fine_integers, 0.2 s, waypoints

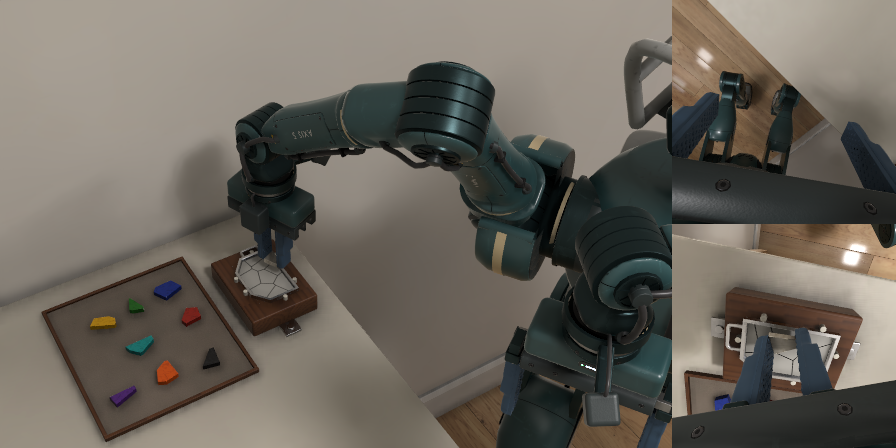R 162 -516 63, -1 0 -100, 15 99 -1, 22. L 412 -59 275, 0 0 -100, 0 -100 0, 110. Base. Camera 956 -29 984, -66 -32 -68, -45 89 0
16202,-51586,6285,-2369,-31182,94,2152,41229,-5873,27526,31414,-1,-8,11000,0,0,0

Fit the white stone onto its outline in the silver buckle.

16223,-51675,5785,-2658,-31354,69,1780,41227,-5875,27528,31414,-1,-8,11000,-17,6,-1
